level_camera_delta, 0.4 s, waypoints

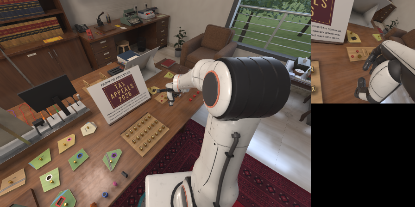R 97 651 623, 0 100 -2, -8 2 100, 11, tips 24 43 155, 25 90 156, 9 62 105, -14 57 93, -30 56 84. Base. Camera 808, 0 73 68, 100 0 0

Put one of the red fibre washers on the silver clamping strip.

R473565587501454501499t500501500i500500500m500500500r500500500l500500500 B500500500
